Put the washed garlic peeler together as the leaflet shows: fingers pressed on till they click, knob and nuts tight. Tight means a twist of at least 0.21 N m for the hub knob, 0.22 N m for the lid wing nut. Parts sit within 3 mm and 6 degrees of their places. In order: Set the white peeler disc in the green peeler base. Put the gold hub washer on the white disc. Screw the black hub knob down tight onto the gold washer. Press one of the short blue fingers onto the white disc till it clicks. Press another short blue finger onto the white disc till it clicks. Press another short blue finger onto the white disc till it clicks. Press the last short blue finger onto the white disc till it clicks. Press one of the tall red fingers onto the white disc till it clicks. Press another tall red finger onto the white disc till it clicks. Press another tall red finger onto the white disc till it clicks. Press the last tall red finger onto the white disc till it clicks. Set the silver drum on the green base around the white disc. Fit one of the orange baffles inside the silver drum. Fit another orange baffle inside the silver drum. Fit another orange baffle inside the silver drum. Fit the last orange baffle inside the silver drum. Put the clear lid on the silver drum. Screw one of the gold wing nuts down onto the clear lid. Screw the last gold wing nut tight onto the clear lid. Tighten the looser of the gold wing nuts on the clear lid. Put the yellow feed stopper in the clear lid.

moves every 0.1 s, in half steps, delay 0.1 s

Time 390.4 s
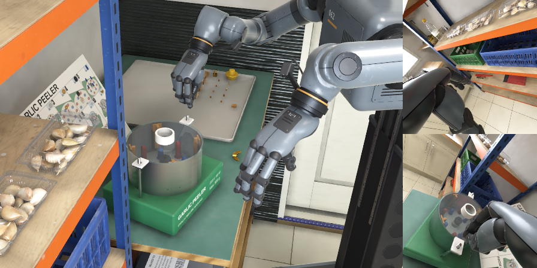C532 R496676569498600497440497420000t517546622i524553625m506546621r486543555e554659662 L533640440500600501577500564096t517513622i529394623m506393625r482393621e640579452

Rt499496500i500501500m500507504r500501499
R494500509496492501500t499496500i500502501m500508504r500500501
R480504526489476506500t499489500i501509501m500515504r500498504
R487512542479464512500t499481501i501513501m500519503r500497509
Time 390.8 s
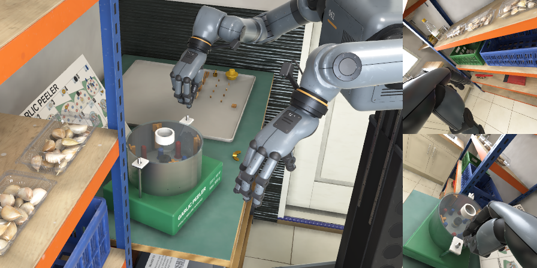C532 R494676571497600493447493415000t517540622i524557626m506554624r486543556e556658665 L533640440500600501577500564096t517513622i529394623m506393625r482393621e640579452

R517524555475456513500t500481501i502517501m500518501r500498507
R550542552477458511500i501511500r500499506e592496545
R576564537482470508500m500505500r500500505
R589580526489482504500t500499501i500500499
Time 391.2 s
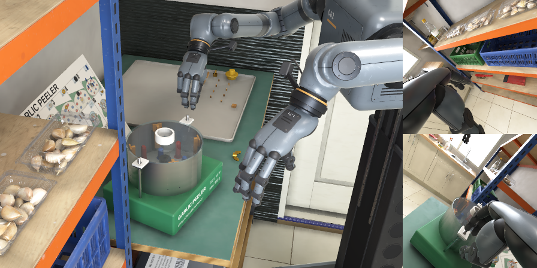C532 R503685581493596475475474407034t517522622i526572626m506571625r487540565e576657674 L533640441500600501577500564096t517513622i529394623m506393625r482393621e640579452

R588586519491486502500
R586588519492486500500
R584588521494486501500t500501500
R570578518494488501500
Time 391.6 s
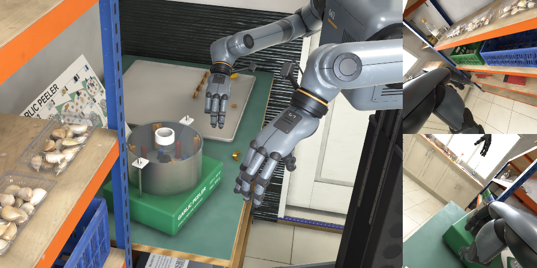C532 R520702584495595469484468407033t516522623i526571625m506571625r487541567e591657677 L533640440500600501577500564096t517513622i529394623m506393625r482393621e640579452

R545562510496492501500t500501500i500499499m500499499
R521542505
R506522501
R500510500 L498500500
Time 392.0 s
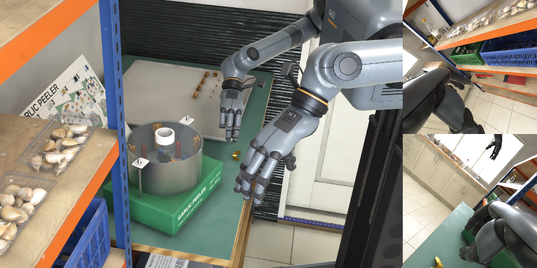C532 R529714586495594466488465407031t517523623i526570624m506570624r487541567e600657677 L533640440500600501577500564096t517513622i529394623m506393625r482393621e640579452

R500502500
R502500500500498500500
hold
hold
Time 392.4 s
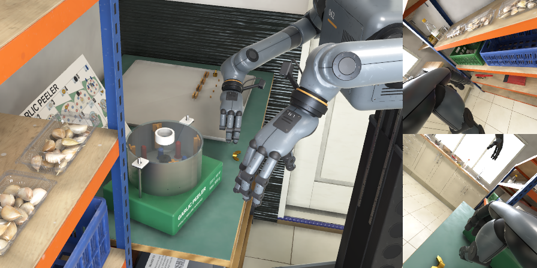C532 R529715586495594466489466407031t517523623i526570624m506570624r487541567e600657676 L533640440500600501577500564096t517513622i529394623m506393625r482393621e640579452

R502520500
R506540501
R506546501
R506544501500500498500
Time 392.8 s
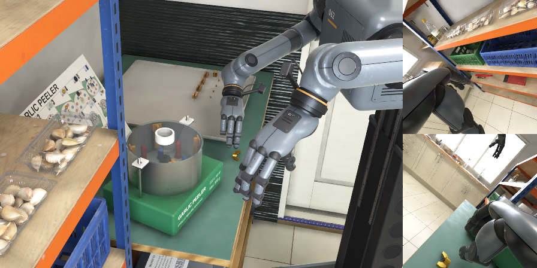C532 R530720586496594466489466407031t517523623i526570624m506570624r487541567e600658675 L533640440500600501577500564096t517513622i529394623m506393625r482393621e640579452

R502534500
R500524500
R500512500
hold
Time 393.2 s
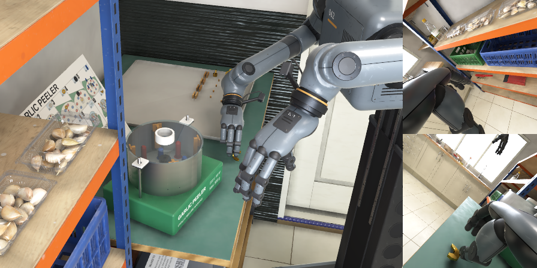C532 R530727587496594466489466407031t517523623i526570624m506570624r487541567e600661673 L533640440500600501577500564096t517513622i529394623m506393625r482393621e640579452

hold
hold
R498504500
R496502501
R493502503
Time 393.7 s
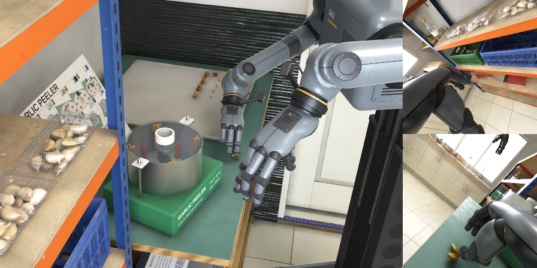C532 R530727587496594466489466407030t517524623i526570624m506570624r487541567e600661673 L533640440500600501577500564096t517513622i529394623m506393625r482393621e640579452

R491504502t501499501
R493504503
R493504503t500498501
R494506501
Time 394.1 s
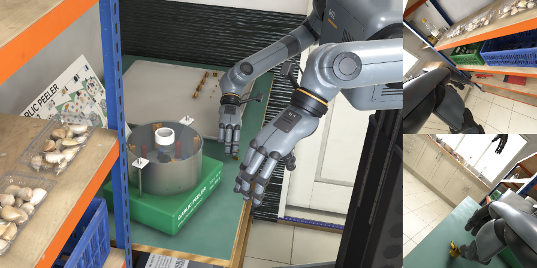C532 R528727587496594466489466407028t518525624i526570624m506570624r487541567e599661673 L533640440500600501577500564096t517513622i529394623m506393625r482393621e640579452

R494506501t499496500
R496506501
R496506501
R494504501
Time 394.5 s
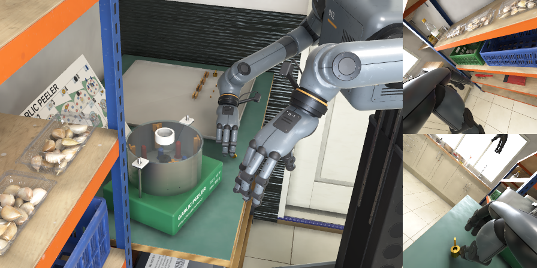C532 R527728588497594466489466407031t516522624i526570624m506570624r487541567e598662673 L533640440500600501577500564096t517513622i529394623m506393625r482393621e640579452

R494502501
R493502503t501500500
R493500503t501501500
R493494503
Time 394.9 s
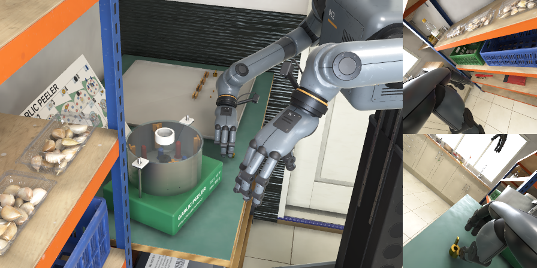C532 R525728588497594466489466407032t517522624i526570624m506570624r487541567e597663672 L533640440500600501577500564096t517513622i529394623m506393625r482393621e640579452

R493484503
R494450501t500501500
R496422501
R500444500
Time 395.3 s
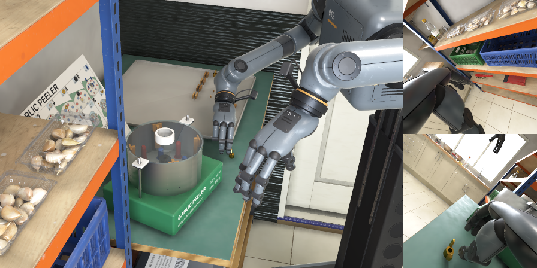C532 R524721588496594466489466407031t517523624i526570624m506570624r487541567e596659675 L533640440500600501577500564096t517513622i529394623m506393625r482393621e640579452

R502480500500500500500
R500498500
hold
hold
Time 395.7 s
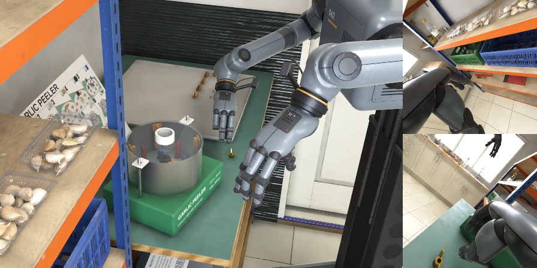C532 R524716588496594466489466407031t517523624i526570624m506570624r487541567e596658676 L533640440500600501577500564096t517513622i529394623m506393625r482393621e640579452

hold
R502500502503480503500t500502500
R503500503509456504500t500507499i500498500m500497500r500500499
R503498503513440505500t500502500i500500501m500499500r500499500
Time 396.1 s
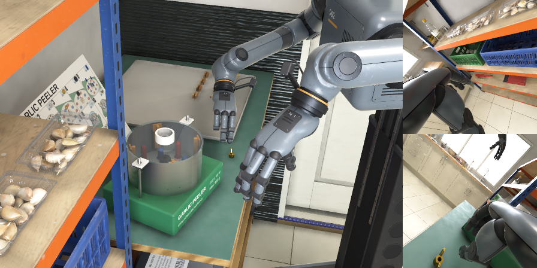C532 R524716589498595468499468405029t517524624i526570624m506570624r487541567e594658676 L533640440500600501577500564096t517513622i529394623m506393625r482393621e640579452

R503498505513430507500t500507499i500497500m500496499r500500499
R503496505515426507500t500497500i500499500m500500501r500500501
R505496503515424507500m500501501
R507496504515424507500
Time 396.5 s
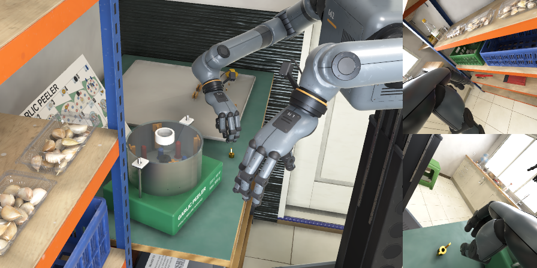C532 R526715590507598480549479415024t517527623i525568625m506568625r487540567e576658674 L533640441500600500577500564096t517513622i529394623m506393625r482393621e640579452

R507496504515424507500
R507498504514424509500
R507498504512424511500
R509498504507424514500
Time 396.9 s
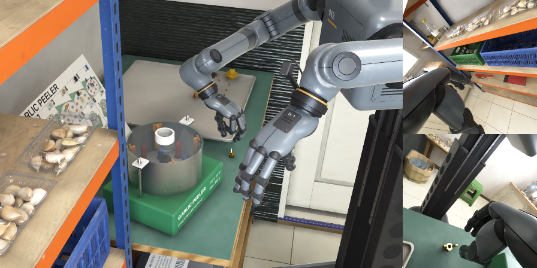C532 R527715591508600494589490455028t517524623i525568625m506569625r487540567e559658667 L533640440500600500577500564096t517513622i529394623m506393625r482393621e640579452

R509500504505428513500e449478481
R507510504504446511500e460480487
R503520503503468507500e475486490
R504518501502484502500e483488494
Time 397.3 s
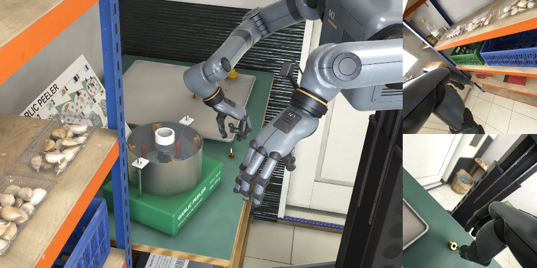C532 R529717592500600500600500500028t517524623i525568625m506569625r487540567e549655662 L533640440500600501577500564096t517513622i529394623m506393625r482393621e640579452

R502510502e488488499
hold
R500500500
hold
hold
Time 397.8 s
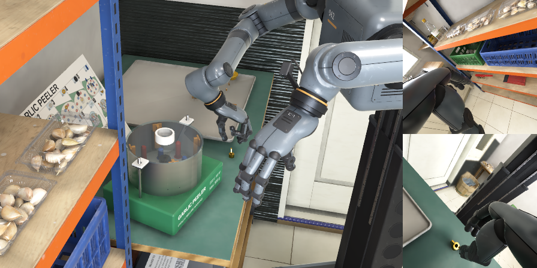C532 R529718592500600500600500504028t517524623i525568625m506569625r487540567e547652661 L533640440500600501577500564096t517513622i529394623m506393625r482393621e640579452

R500520500500498500500
R500538500500494500500
R500544500
R500544500500498500500
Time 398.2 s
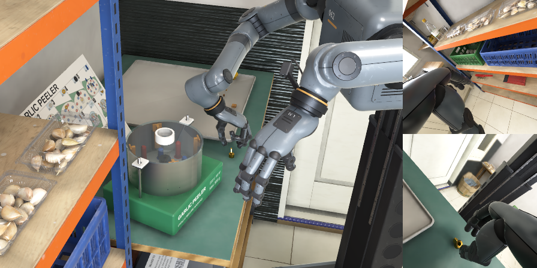C532 R529724592500600500600500507028t517524623i525568625m506569625r487540567e547654660 L533640440500600501577500564096t517513622i529394623m506393625r482393621e640579452

R500540500
R500534500
R500520498
hold
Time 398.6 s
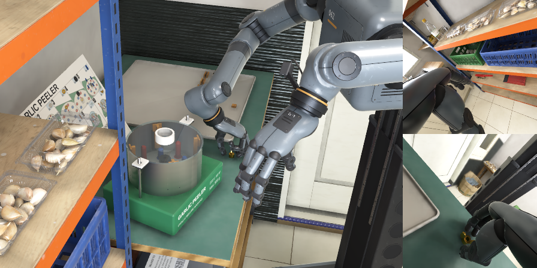C532 R529732592500600500600500507028t517524623i525568625m506569625r487540567e547657658 L533640440500600501577500564096t517513622i529394623m506393625r482393621e640579452

hold
hold
R502500502
R503500505
hold
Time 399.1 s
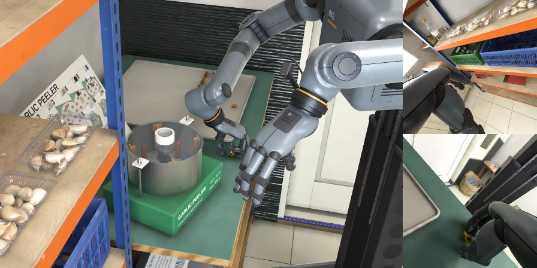C532 R529732592500600500600500507028t517524623i525568625m506569625r487540567e547658657 L533640440500600501577500564096t517513622i529394623m506393625r482393621e640579452

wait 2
Rt500504500i500495500m500494499
hold
Ri500495500m500494500
Rt500503500i500495500m500495500
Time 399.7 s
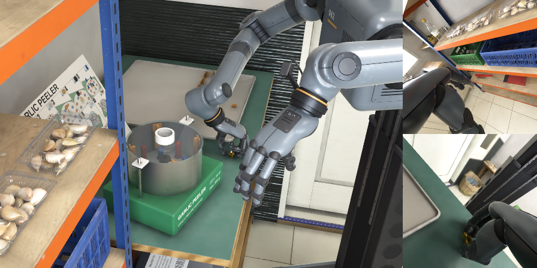C532 R529732593500600500600500507020t517528623i525564625m506564624r487540567e548657658 L533640440500600501577500564096t517513622i529394623m506393625r482393621e640579452

Ri500495500m500495500
Rt500503501i499495500m500495500
Rt500503500i499495500m500495500
Rt500504500i499494500m500499500
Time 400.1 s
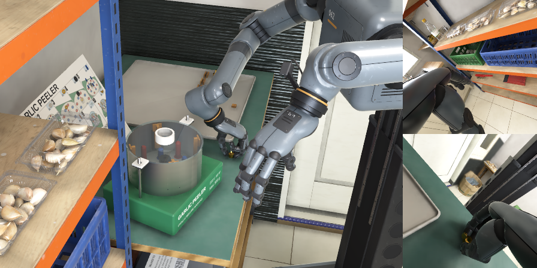C532 R529732593500600500600500507012t517530624i525558625m506558625r487540567e548657658 L533640440500600501577500564096t517513622i529394623m506393625r482393621e640579452

Rt500505499i500497499m500498499r500500499
Rt501514496i500494497m500494497r500500497
Rt502520493i499492496m500491495
Rt502518494r500500497
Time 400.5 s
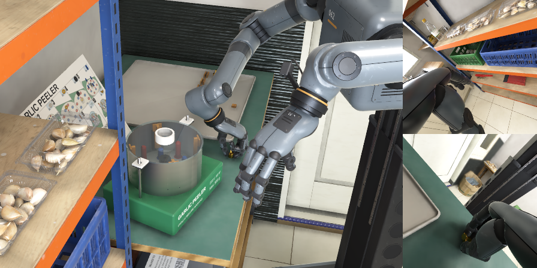C532 R529732593500600500600500507009t517532624i524556625m506558625r487540566e548657658 L533640440500600501577500564096t517513622i529394623m506393625r482393621e640579452

R500490500t501517494i499492497m500490495r500500497
R500476500r500500497
R500468502r500500497
R500466500r500500497
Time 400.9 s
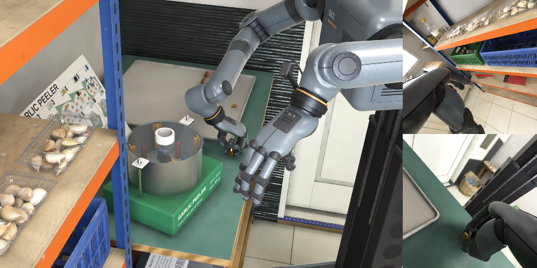C532 R529730593500600500600500507006t517533623i524555624m506557624r487540562e548657659 L533640440500600501577500564096t517513622i529394623m506393625r482393621e640579452

R500474500
Rr500501497
hold
hold
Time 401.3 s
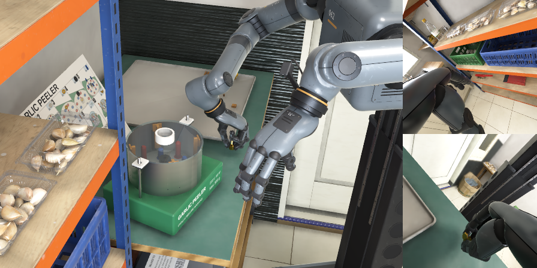C532 R529725593500600500600500507006t517533623i524555624m506557624r487541559e547655660 L533640440500600501577500564096t517513622i529394623m506393625r482393621e640579452

R490480492500520500500r500501499
R479458485500542500500
R470444479500558500500
R466436476500568500500t502519493i499491497m500488495r500501500
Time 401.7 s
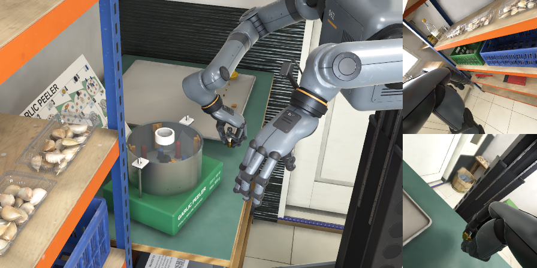C532 R527720591500600500600500491006t517533623i524555624m506557624r487542557e547654661 L533640440500600501577500564096t517513622i529394623m506393625r482393621e640579452

R463432473498574500500t502522492i499490496m500487494
R462434475498574500500t502524490i499489495m500486493
R462436475500574500500t502524491
R461434473500574500500
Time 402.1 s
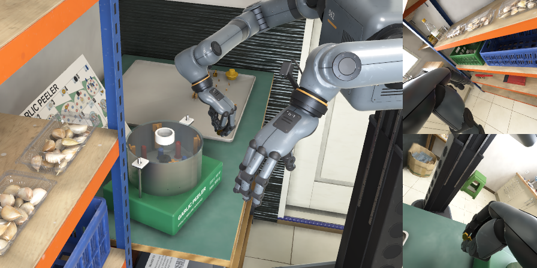C532 R519706585500600500581500441006t517534623i524555624m506557625r486543557e550650666 L533640440500600501577500564096t517513622i529394623m506393625r482393621e640579452

R463436473498574500500i499490496
R463438473498572500500
R463438473500572500500
R463440473500574500500
